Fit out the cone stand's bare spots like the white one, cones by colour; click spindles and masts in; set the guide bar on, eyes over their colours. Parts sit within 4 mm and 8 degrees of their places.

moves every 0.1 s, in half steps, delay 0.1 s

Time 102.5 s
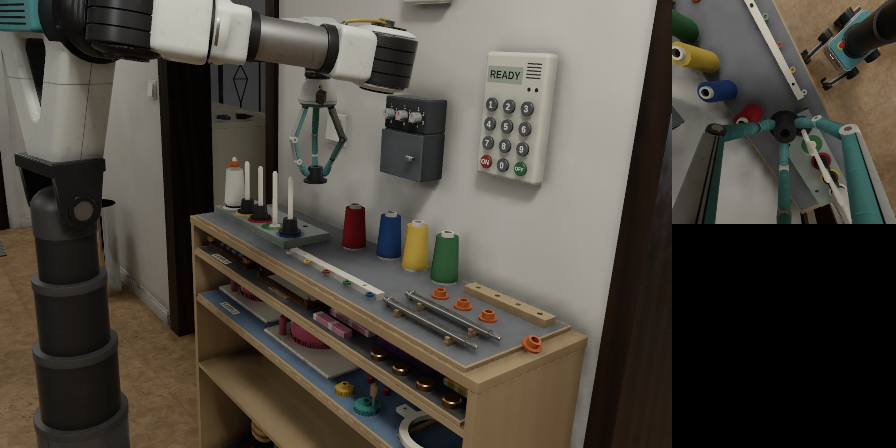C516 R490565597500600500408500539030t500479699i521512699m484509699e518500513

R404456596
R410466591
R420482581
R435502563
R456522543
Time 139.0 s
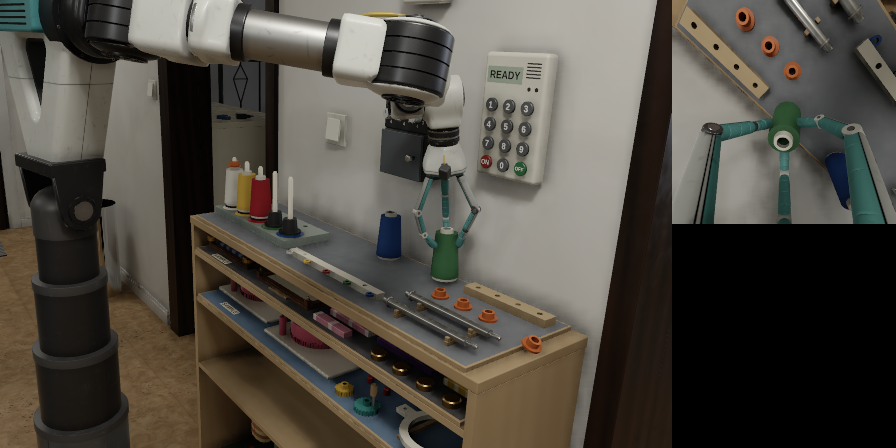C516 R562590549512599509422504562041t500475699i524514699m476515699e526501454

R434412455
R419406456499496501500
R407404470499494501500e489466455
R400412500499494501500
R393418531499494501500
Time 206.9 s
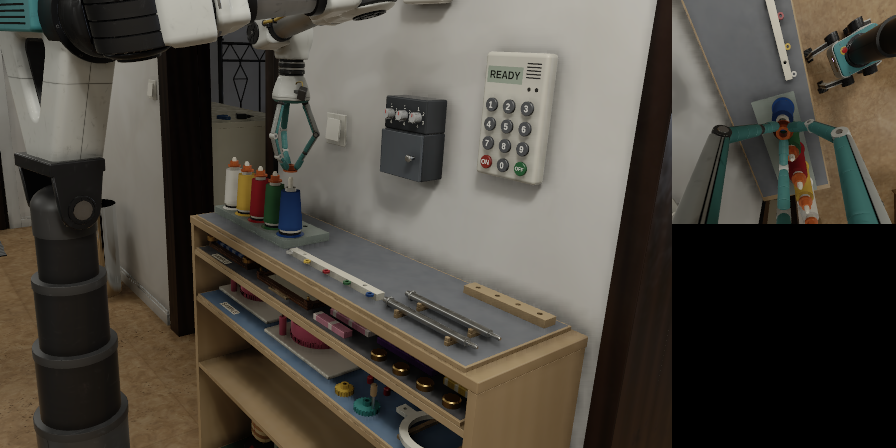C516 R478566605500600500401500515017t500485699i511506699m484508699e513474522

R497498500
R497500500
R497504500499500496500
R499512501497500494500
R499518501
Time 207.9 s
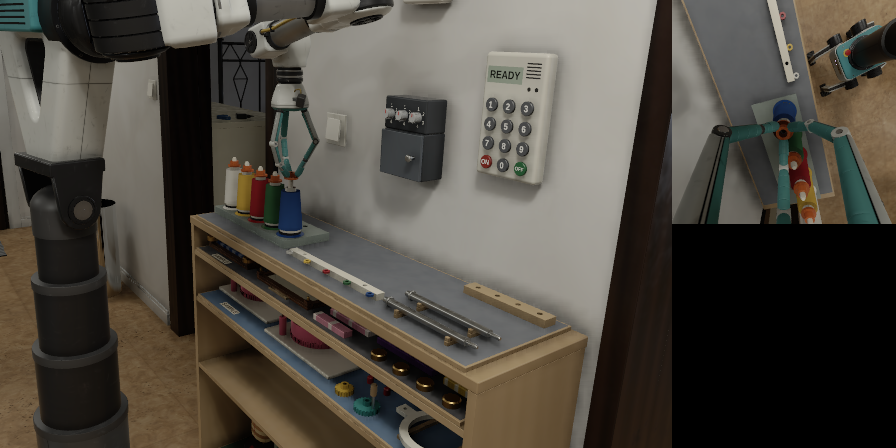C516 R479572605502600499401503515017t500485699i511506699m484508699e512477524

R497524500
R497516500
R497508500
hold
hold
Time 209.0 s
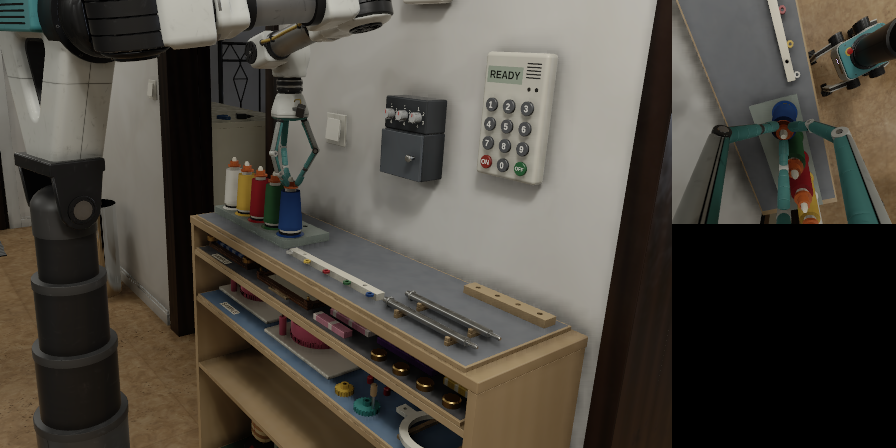C516 R479576605502600499401503515020t500484699i512507699m483509699e512479524

R497474497t500497500i502501500m498501500
R506456489t500493500i507504500m495503500
R516442473i507504500
R536444448503496500500t500496500i506503500m498502500
R553458423506492503500e547478402
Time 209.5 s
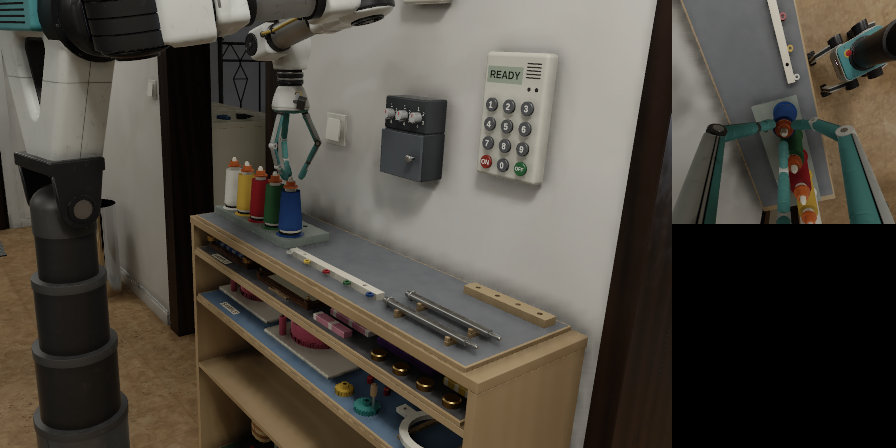C516 R481569603503600499401503515034t500477699i519511699m478512699e514474520

R571480401508486506500
R581502388508482509500
R584518382511478511500
R585528381511478511500e543534332
R584530382514476512500e531538331
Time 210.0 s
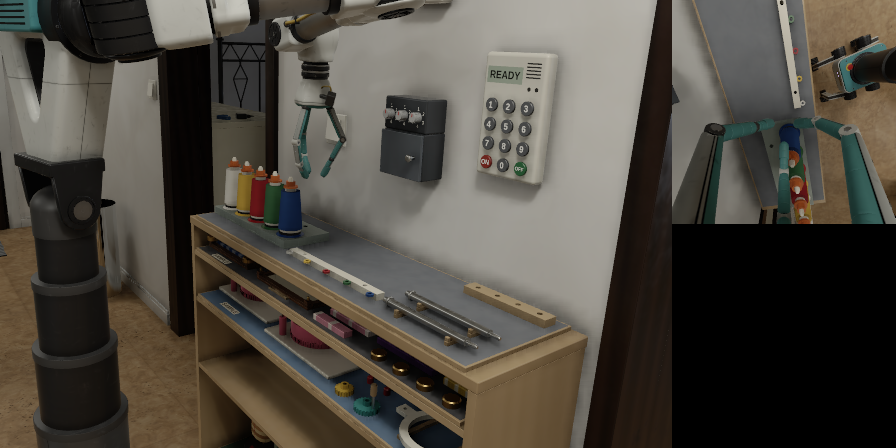C516 R496568583497600505400497504035t500476699i520512699m479512699e526476490

R582532381513476510500e516534339
R581530382513476510500
R584528382513476510500
R585524381513476510500
R587522382514476512500
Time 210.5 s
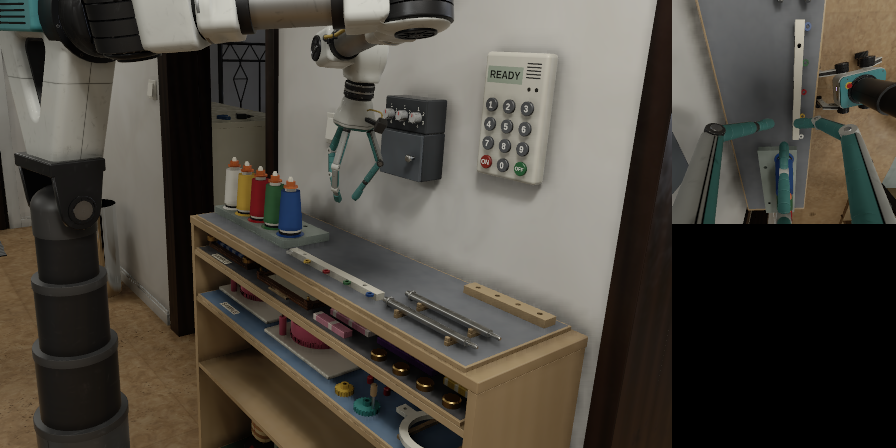C516 R513574559487598514402489486035t500476699i520512699m479512699e527483457

R585520381514476512500
R585520381514476512500e465522389
R585520381513476510500e466516405
R585522381513476510500e469514422
R587522382513476510500e473514437
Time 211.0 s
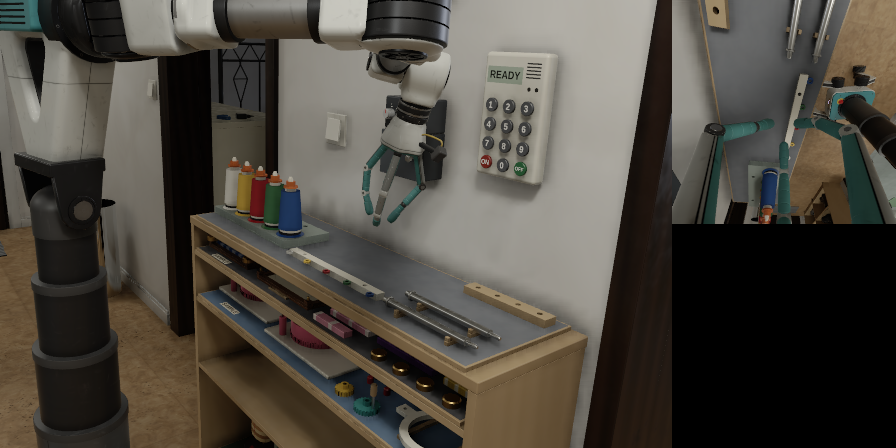C516 R531579536476595520407483469035t500476699i520512699m479512699e521488434

R587524382513476510500
R587526382513474510500
R585528384513474510500
R584528385513476510500
R579528392513478510500
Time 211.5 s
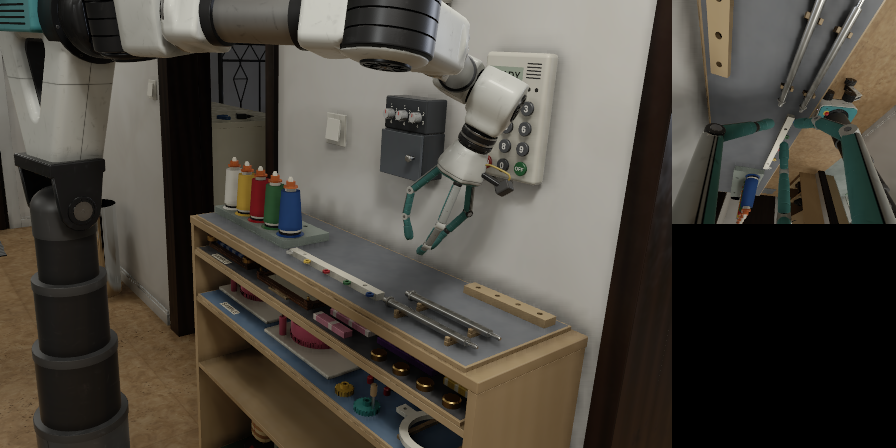C516 R549584512465590524415480451035t500476699i520512699m479512699e517491427

R559522417510484507500
R536516445506490503500
R519510468
R510508479
R509508480500498500500
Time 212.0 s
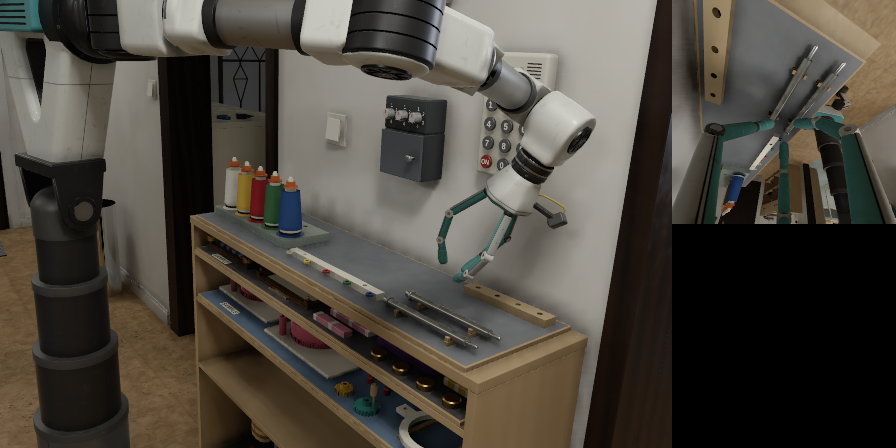C516 R559588498459587526421479443035t500476699i520512699m479512699e518492428

R510508485500498500500
R509508486500496500500e504518513
R510508485e500534506
R507512482e494548500
R507520482e494556500
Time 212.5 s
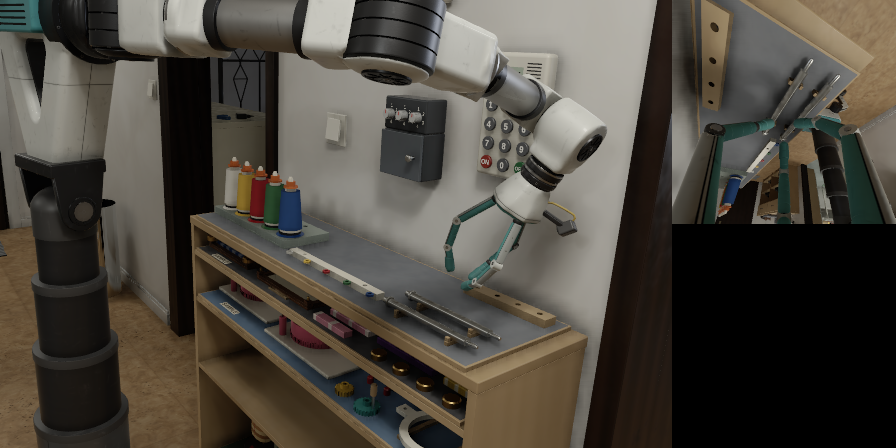C516 R561591495458587525422479441035t500476699i520512699m479512699e518496429

R504528485e494560503
R502536487e493566504
R499530490e491556503
R496522496
R494512497
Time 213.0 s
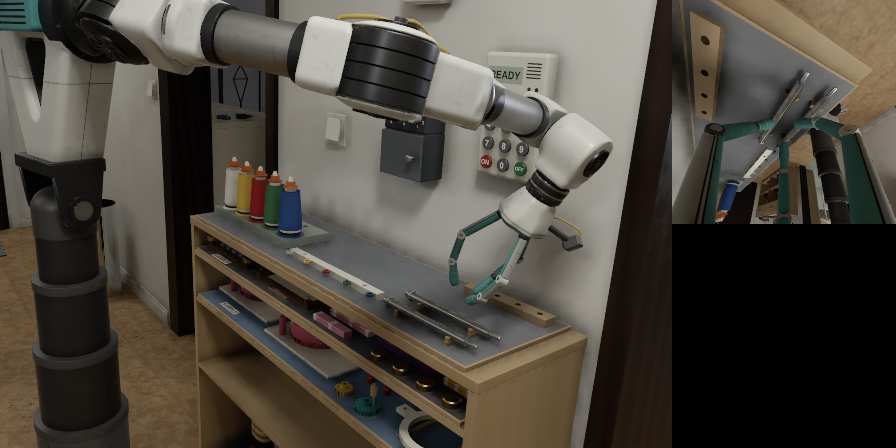C516 R563597492458587525422479441035t500476699i520512699m479512699e516506428

hold
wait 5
R496496501
hold
hold
hold
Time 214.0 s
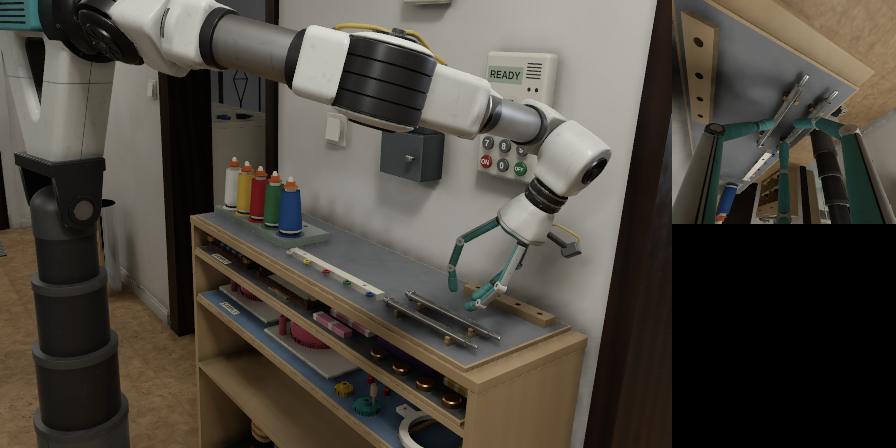C516 R562598492458587525422479441035t500476699i520512699m479512699e516507428

R496504504t500503500i497498500m502499500
R494512506501500501500t500505500i496498500m503498500
R491528508501502501500t500505500i496498500m503498500
R489540508m503498500e500534514
R490544507i498499500m501499500e496542513
R489542505t500506498i493496498m506496498e493550513
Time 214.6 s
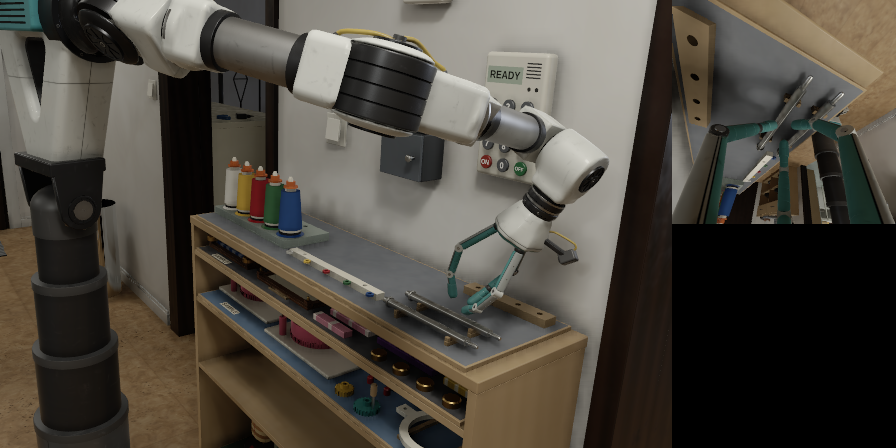C516 R562603494458587526421479442026t500482699i516510699m482510699e516511430

R491532503t500501500i500499500m499500500e496540513
R493520501t500499501i501501501m501500501e496532510
R496510501e497522508
Rt500498501i502501501
Rt500499500i501500500
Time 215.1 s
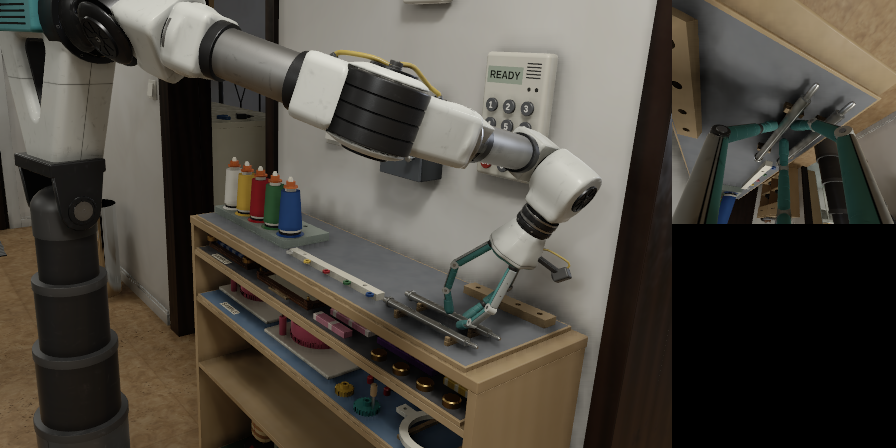C516 R561609494458587526421479442024t500482700i515509700m484509700e515516430

hold
hold
Rt500506500i495497500m504497500
hold
Rt500506500i495497500m505497500
Rt500503499i497498499m502499499
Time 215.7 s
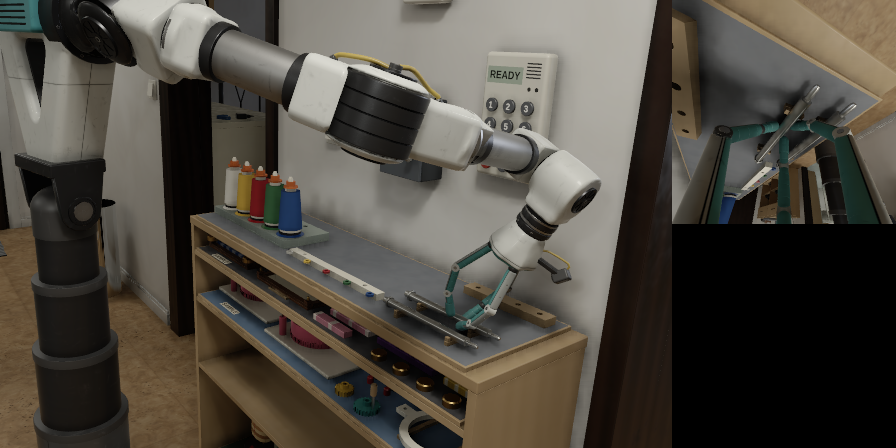C516 R561609494458587526421479442018t500485701i513509701m487508700e515516430

Rt500510496i489492495m511494495
Rt500517493i480487490m519488491
Rt500521491i476484488m523485489
Rt500521492i480484490m518485492
Rt500520492i486484492m512484493
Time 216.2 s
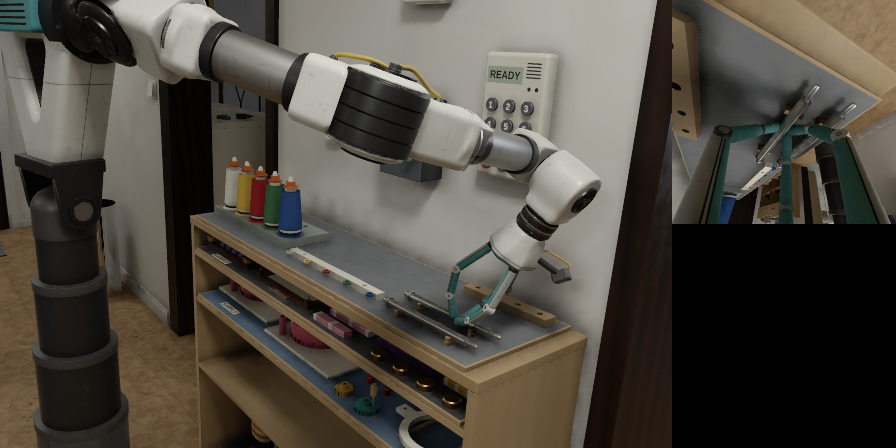C516 R561609494458587526421479442009t500486699i506508698m496507697e515516430

Ri487483492m510484493
Rm510483493
hold
Ri488482493m509482494
hold
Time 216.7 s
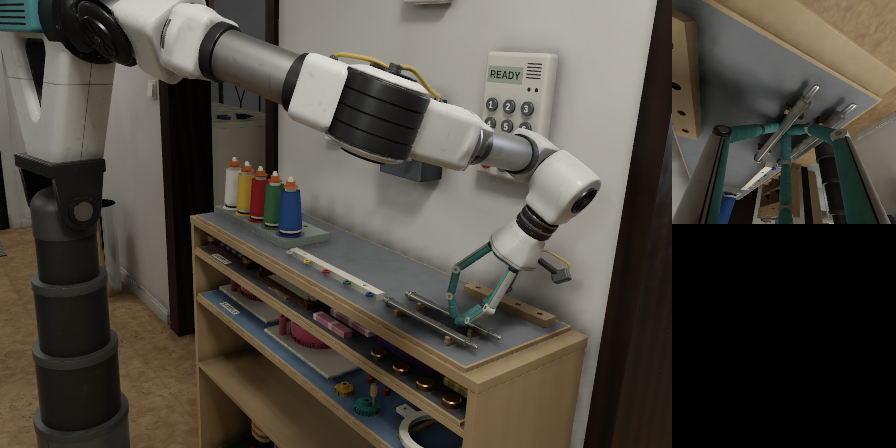C516 R561609494458587526421479442008t500485699i506507698m496507697e515516430

hold
R497490500t500522492i489482493m507482494
R497482500
R497466500
R496450501i491482493m506482494
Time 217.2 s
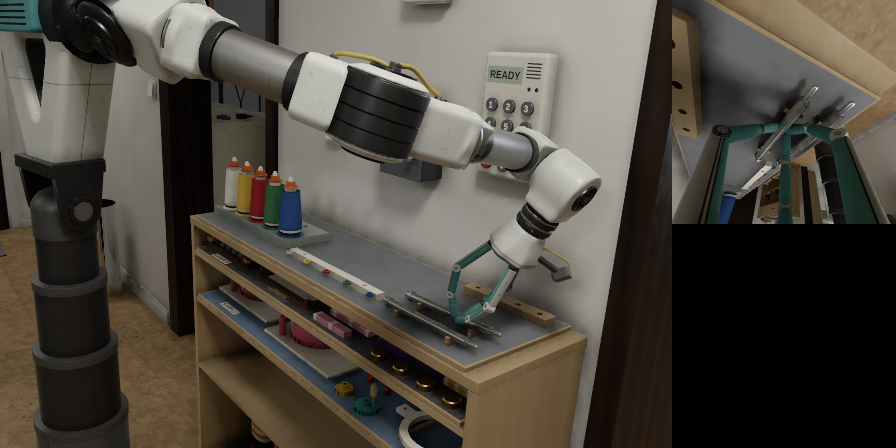C516 R561607494458587526421479442008t500485699i506506698m495506697e515515430

R496430501
R494414503i493482494m505482495
R493394507
R490378513
R484364521503498497500t500524491i494482494m504483494
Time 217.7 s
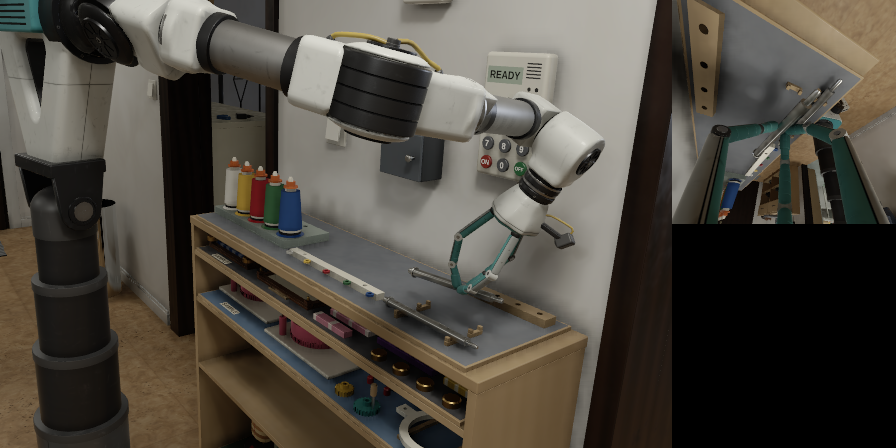C516 R560590495458587526421479442008t500484699i506505698m495505697e515507426

R478356529503494494500
R468356539507486487500
R463360550510478482500
R454372562513470476500
R451388570516464473500
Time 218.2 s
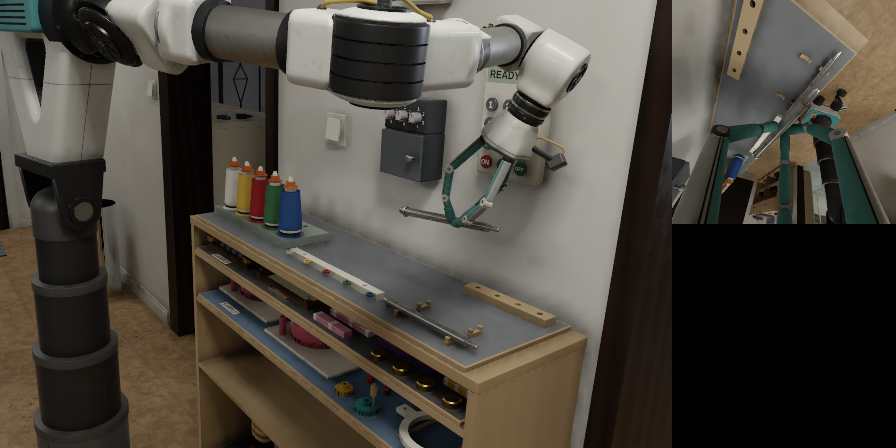C516 R555562504464590526426490433008t500484699i506505698m495505697e514498421

R444406580516462471500
R439422587516462471500
R435438594516462471500
R432450599516462471500e514514526
R431464604517462469500
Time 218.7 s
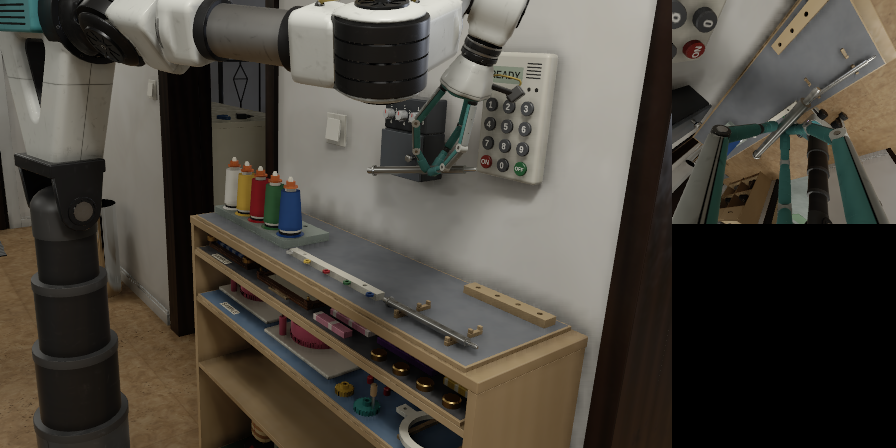C516 R544547521476593527447511416008t500484699i506505698m495505697e515499424

R428474606517462469500
R426480605517462469500
R426482605516462471500
R426482605516462471500
R428482606517464469500
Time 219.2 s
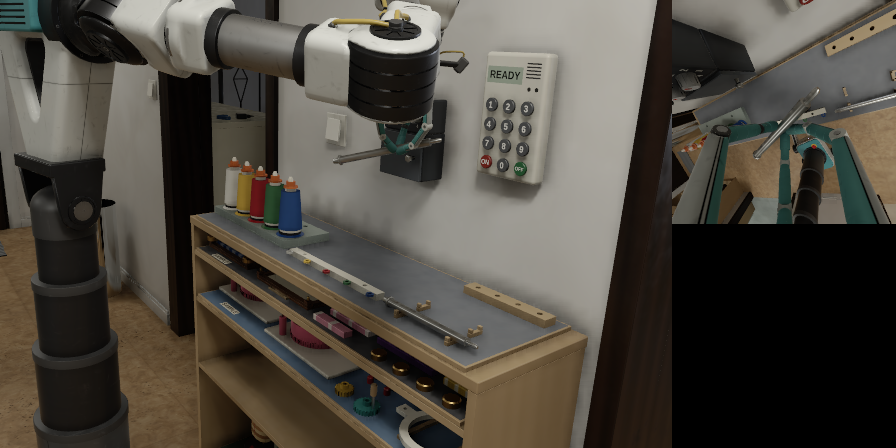C516 R531543543489594533476530408008t500484699i506505698m495505697e520506435

R428482606517464469500
R428482606517462469500
R426484605517462469500
R426484605517462469500
R428484604517462469500
